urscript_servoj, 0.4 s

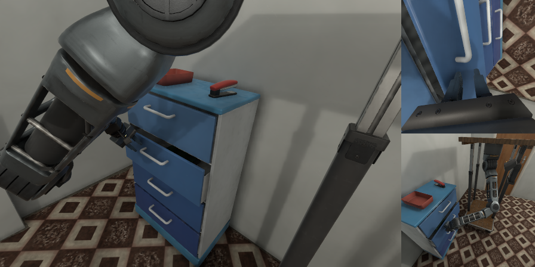R joints -34 44 87 84 111 61 138, 814 -259 638, 1 -59 -81, 0 81 -59, 28. Torso joints 270. Camera 150 164 1102, 51 -73 -45, -79 -61 9
servoj([-0.5955, 0.7675, 1.5173, 1.4680, 1.9309, 1.0673, 2.4004])
rq_move(179)
set_torso([0.270])

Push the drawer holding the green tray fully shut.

servoj([-0.5103, 0.7778, 1.4971, 1.4355, 1.9383, 1.0354, 2.3590])
rq_move(177)
